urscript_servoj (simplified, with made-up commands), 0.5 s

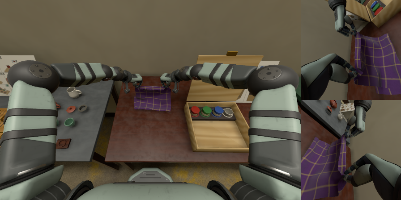R joints 113 23 42 81 11 -11 -76, 634 -88 975, 19 0 -98, 57 81 12, 0, tips 11 25 104, 15 35 103, 5 38 53, -8 37 47. L joints 115 18 35 80 3 -12 -70, 634 76 972, 19 -1 -98, -56 82 -12, 0, tips 14 -35 103, 14 -45 104, 5 -38 53, -8 -36 47. Torso joints 766. Base. Head 0 53. Camera 130 0 1491, 60 0 -80, 0 -100 0
right: servoj([1.9711, 0.4053, 0.7408, 1.4084, 0.1918, -0.1853, -1.3215])
right: rq_move(255)
right: set_thumb([0.011, 0.025, 0.104])
right: set_index([0.015, 0.035, 0.103])
right: set_middle([0.005, 0.038, 0.053])
right: set_ring([-0.008, 0.037, 0.047])
left: servoj([2.0068, 0.3199, 0.6065, 1.3898, 0.0575, -0.2057, -1.2184])
left: rq_move(255)
left: set_thumb([0.014, -0.035, 0.103])
left: set_index([0.014, -0.045, 0.104])
left: set_middle([0.005, -0.038, 0.053])
left: set_ring([-0.008, -0.036, 0.047])
set_torso([0.766])
set_base([0.000, 0.000, 0.0000])
set_head([-0.0008, 0.9212])

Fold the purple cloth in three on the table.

right: servoj([1.7613, 0.3216, 0.7179, 1.1740, 0.0748, -0.1818, -1.3543])
right: set_thumb([0.014, 0.042, 0.099])
right: set_index([0.018, 0.023, 0.096])
right: set_ring([-0.008, 0.036, 0.047])
left: servoj([1.7886, 0.2474, 0.5879, 1.1579, -0.0308, -0.1913, -1.2473])
left: set_thumb([0.014, -0.045, 0.099])
left: set_index([0.016, -0.034, 0.099])
left: set_ring([-0.008, -0.035, 0.048])
set_head([0.0018, 0.9201])
